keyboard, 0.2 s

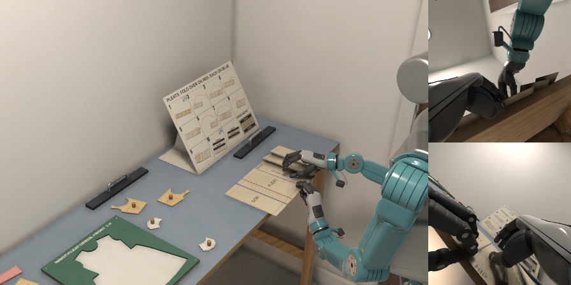R 266 1029 1503, -68 71 18, -68 -71 18, 21, tips 15 29 124, 21 65 125, 4 66 125. L 301 1061 1437, -40 9 91, 3 100 -8, 0, tips 15 -47 121, 20 -61 126, 4 -62 124. Base. Camera 1056, 0 52 86, 100 0 0

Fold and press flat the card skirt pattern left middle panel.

R> z22 L> r7 thumb -3 12 5 index 0 -16 6 middle 0 -5 1
